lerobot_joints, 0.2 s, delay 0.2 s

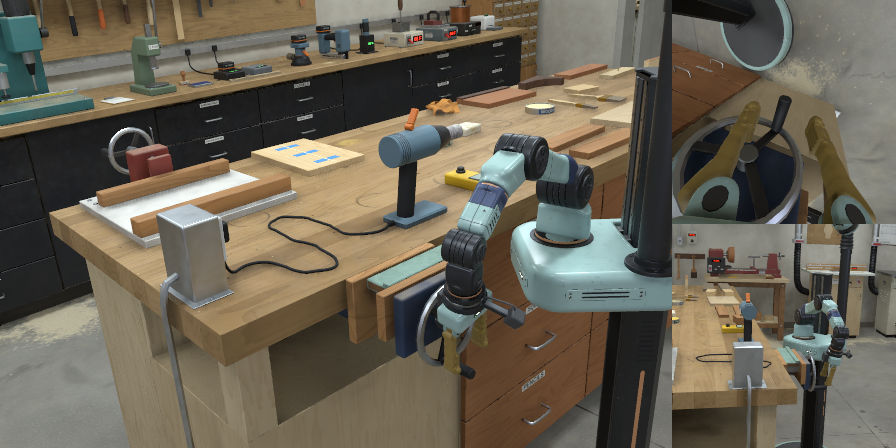R joints -54 54 72 -7 68 101, 268 245 808, -5 -26 -96, 69 69 -22, 58. Torso joints 653. Camera 369 1187 1425, 10 -92 -37, -99 -8 -7
{"j1.pos": -54.3, "j2.pos": 53.6, "j3.pos": 72.4, "j4.pos": -7.1, "j5.pos": 68.3, "j6.pos": 101.4, "grip.pos": 58, "t1.pos": 652.8}

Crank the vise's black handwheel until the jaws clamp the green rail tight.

{"j1.pos": -54.3, "j2.pos": 53.4, "j3.pos": 72.8, "j4.pos": -7.1, "j5.pos": 68.1, "j6.pos": 101.5, "grip.pos": 61, "t1.pos": 652.8}
